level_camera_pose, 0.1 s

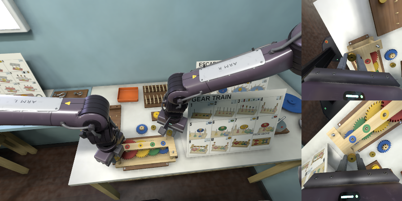R 86 570 306, 0 100 -1, -90 0 45, 26. L -140 569 198, 0 100 0, 38 0 93, 28. Base. Head -6 49. Camera 667, 0 75 66, 100 0 0
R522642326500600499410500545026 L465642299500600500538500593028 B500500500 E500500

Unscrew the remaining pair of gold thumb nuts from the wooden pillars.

R522643327500600499420500559041 L465642299500600500553500585041
